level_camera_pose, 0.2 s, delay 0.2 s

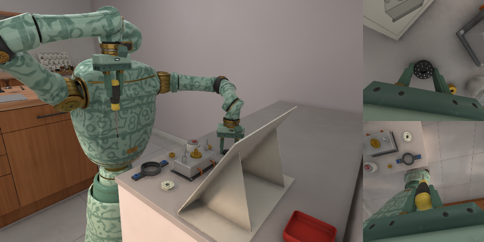R -216 151 717, -1 100 1, -64 0 -77, 29. L 216 434 876, 0 100 -1, -99 0 12, 46. Base. Camera 447, 1 32 95, 100 -2 0
R446538429499600501436500423029 L554609469500600499401500512046 B500500500

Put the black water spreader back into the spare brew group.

R446538429499600501436500423019 L554597469500600499401500512039
